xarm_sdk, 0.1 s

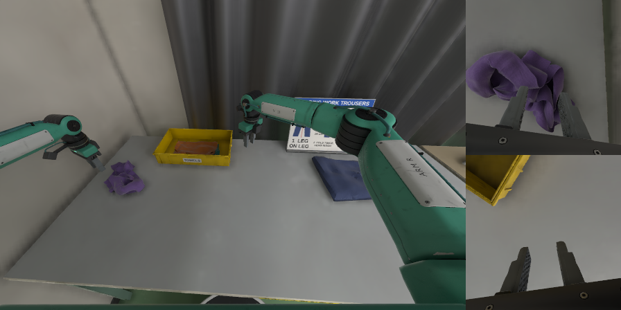R 744 -78 163, 0 0 -100, 69 -72 0, 34. L 612 587 133, 0 0 -100, 43 90 0, 40. Base. Head 0 42. Camera 140 2 630, 74 0 -67, 0 -100 0
right.set_servo_cartesian([744.3, -78.3, 162.6, 180.0, 0.3, 43.7])
right.set_gripper_position(263)
left.set_servo_cartesian([611.8, 587.0, 132.8, 179.9, -0.1, 154.3])
left.set_gripper_position(307)
base.move(0.0, 0.0, 0.0)
head.move(-0.1, 42.0)

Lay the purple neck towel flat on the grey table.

right.set_servo_cartesian([744.4, -78.5, 162.5, 180.0, 0.3, 43.7])
left.set_servo_cartesian([605.0, 592.1, 120.2, 180.0, -0.1, 162.8])
base.move(0.1, 0.1, 0.0)
